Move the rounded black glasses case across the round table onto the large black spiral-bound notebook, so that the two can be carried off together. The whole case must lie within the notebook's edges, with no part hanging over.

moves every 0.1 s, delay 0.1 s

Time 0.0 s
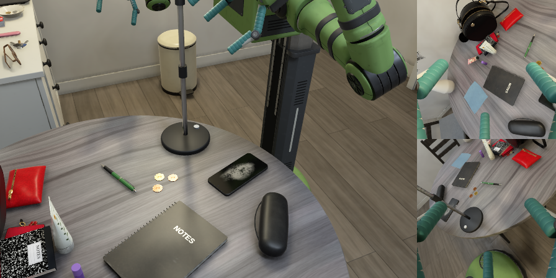C540 R445602505500548412400497499102e459624603 L504568403423561479491522597102e584593409

hold
L502507495501498499500
L506519488502494498500
L510535479503490496500
L514549473504485494500
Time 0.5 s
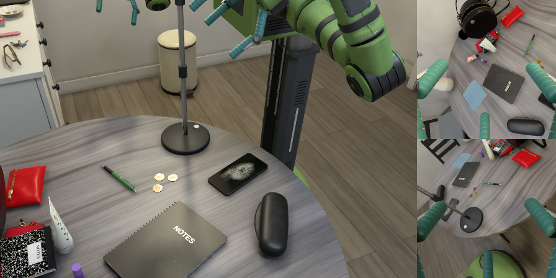C540 R445602505500547412400497499102e459624603 L506572400425562477487521597102e584596410

L517558470505482493500
L519563470506481492500
L521565473505480491500
L523566475505480491500e517531525
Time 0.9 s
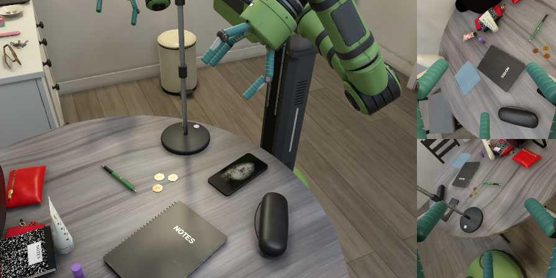C540 R445602505500548412400497499102e459624603 L511591391436570467470517594102e588608416

L525566477505479490500e518526525
L527566479505479490500e519523526
L529565482505479490500
L530565485504479490500
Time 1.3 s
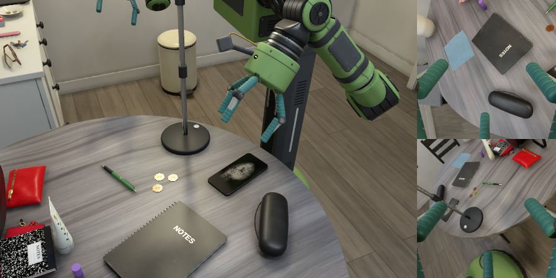C540 R445602505500548412400497499102e459624603 L519612384453578458451516586102e593616424

L531565488504478490500
L533566491503478490500
L534565494503478490500
L535565496503479490500
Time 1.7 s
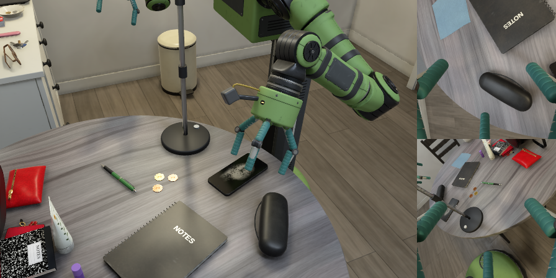C540 R445602505500548412400497499102e459624603 L529633380472583452434519573102e598622433

L533559498502480491500
L529551500502483492500
L522536501501488494500
L513521501501493497500
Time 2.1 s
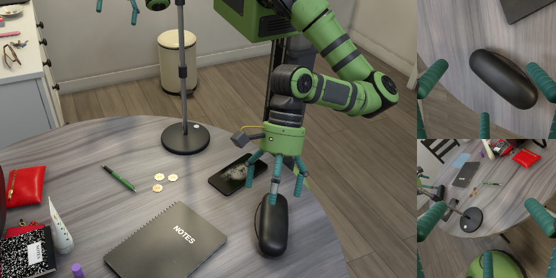C540 R445602505500548412400497499102e459624603 L538650379489586451423524559102e601626440

hold
hold
hold
hold
L498513494
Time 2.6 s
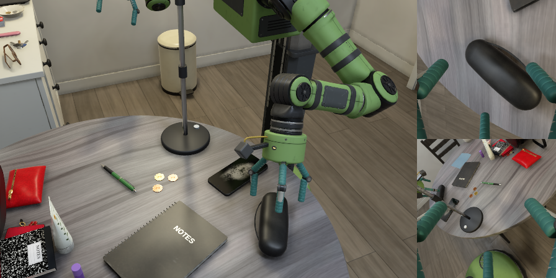C540 R445602505500548412400497499102e459624603 L540652379492587451422525557102e602626441

L497526489
L497535485
L498534485499500500500
L498526489
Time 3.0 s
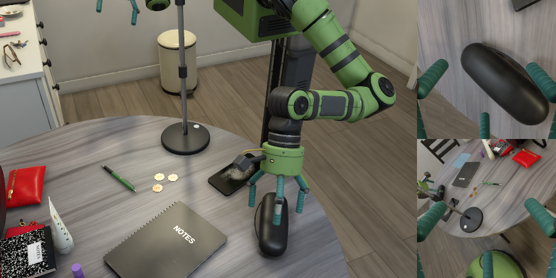C540 R445602505500548412400497499102e459624603 L539661376492587451422525557102e601628441

L499518493
L499510496
hold
hold
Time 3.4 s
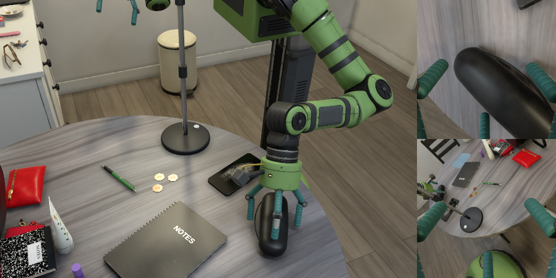C540 R445602505500548412400497499102e459624603 L539666374492586450422525557102e600629442

hold
hold
L500500500500500500460
L500501500500500500460
L500501500500500500460
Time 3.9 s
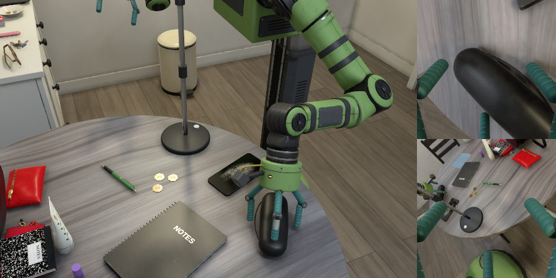C540 R445602505500548412400497499102e459624603 L539666374491586450422525557093e600629442

L500501500500500500460
L500501500500500500460
L500500500500500500490
L499493500500500500490
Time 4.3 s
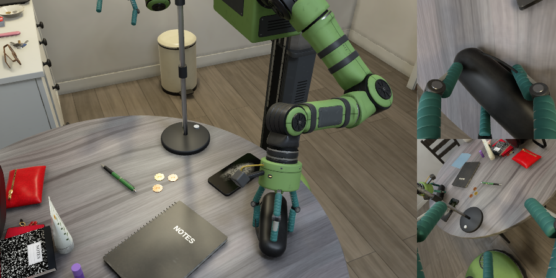C540 R445602505500547412400497499102e459624603 L539666374491586450422525557071e600629442

L497485499501500500490
L491470497500501500500
L483462496500503500500
L465465491500509500500
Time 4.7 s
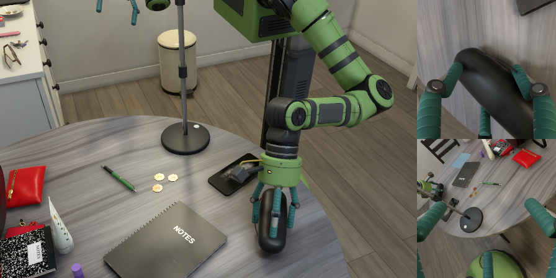C540 R445602505500548412400497499102e459624603 L536659373491586450422525558070e599627438

L448475487500515500500
L434486483500520500500
L427493482500522500500
L425497483500523500500
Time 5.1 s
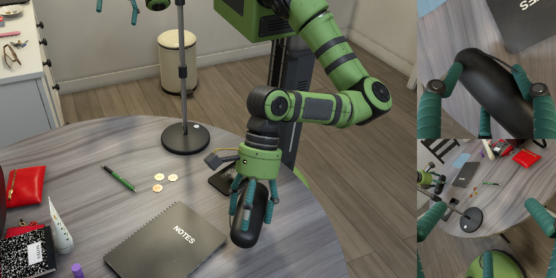C540 R445602505500548412400497499102e459624603 L518653369483586453434525571070e590621425

L424500484500524501500
L425503485500524501500
L427505486500524501500
L436506489500521501500
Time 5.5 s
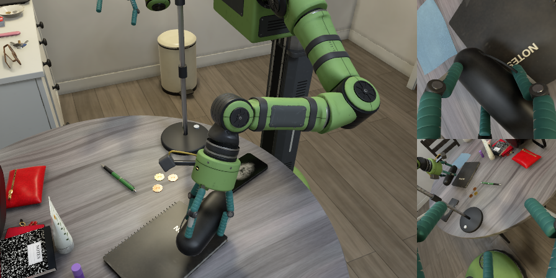C540 R445602505500548412400497499102e459624603 L495653364472587459454525585070e575614413

L447506492499517501500
L465505496499511501500
hold
hold
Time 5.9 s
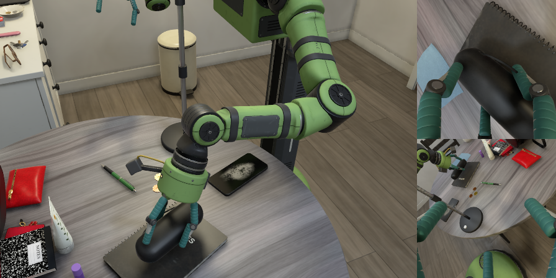C540 R445602505500548412400497499102e459624603 L481655362466586463467526591070e565614411

hold
hold
hold
L498509499
L496516498501501500500
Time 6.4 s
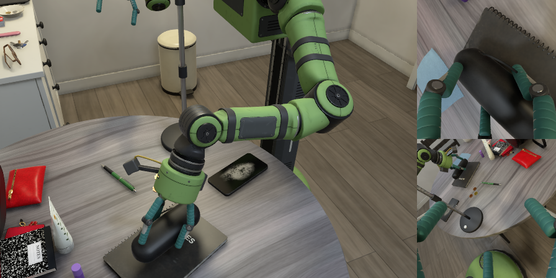C540 R445602505500548412400497499102e459624603 L481656362465586463468526591070e564615411

L495521498
L496519499
L498514500
L499508500
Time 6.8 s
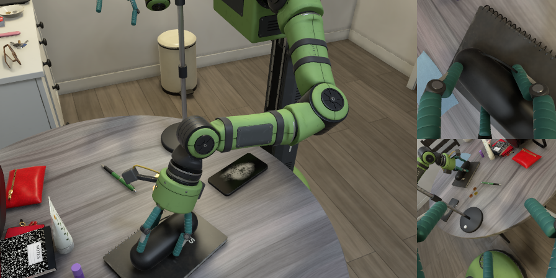C540 R445602505500548412400497499102e459624603 L479661362465587464468525592070e563617412

L500504500
L500502500
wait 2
L500502500500500500521
hold
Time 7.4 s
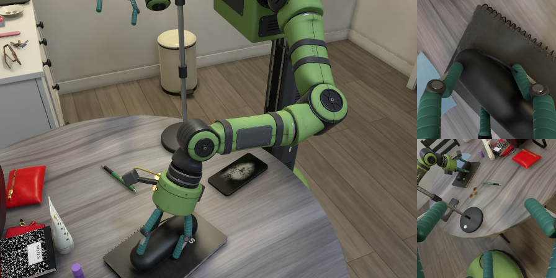C540 R445602505500547412400497499102e459624603 L479662362465586464468525591070e563618412

hold
hold
hold
hold
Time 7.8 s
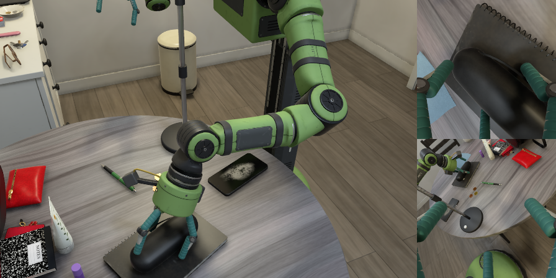C540 R445602505500548412400497499102e459624603 L479663362465586464468525591092e563618412

L500494501500500500510e499501501
L501484502
L505469506
L513453512
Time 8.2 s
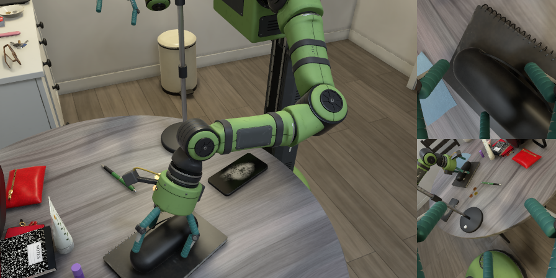C540 R445602505500548412400497499102e459624603 L479660362465586464468525591102e563617412

L519441519
L524434524e527469491
L521443523
L514463516
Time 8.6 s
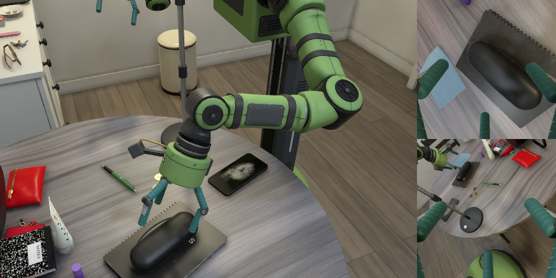C540 R445602505500547412400497499102e459624603 L485643367464586464468525591102e571608409

hold
hold
hold
hold
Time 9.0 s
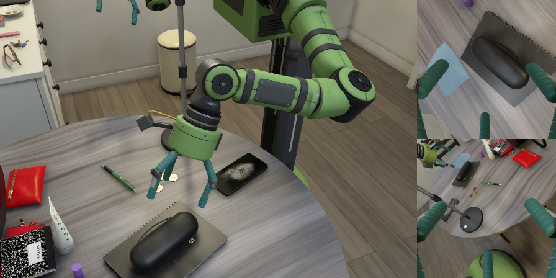C540 R445602505500548412400497499102e459624603 L488636370465586464468525591102e573607409

L500499500
hold
hold
hold
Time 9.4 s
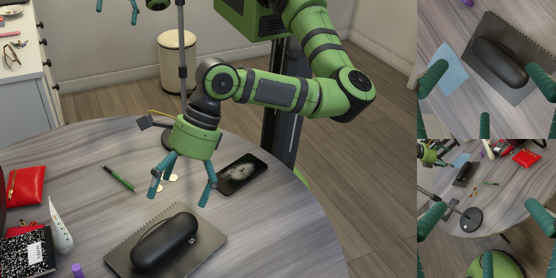C540 R445602505500548412400497499102e459624603 L488636370465586464468525591102e573606409

hold
hold
hold
hold
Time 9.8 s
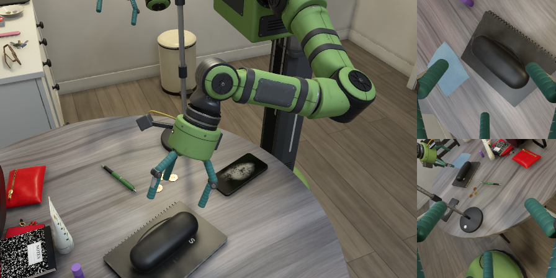C540 R445602505500548412400497499102e459624603 L488636370465586464468525591102e573606409

hold
hold
hold
hold
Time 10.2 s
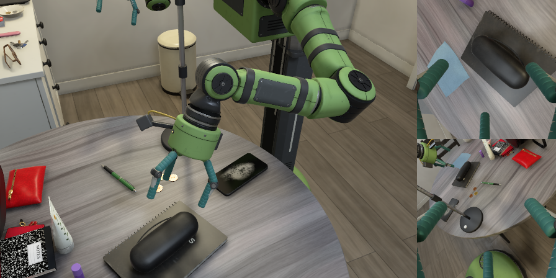C540 R445602505500548412400497499102e459624603 L488636370465586464468525591102e573606409

done
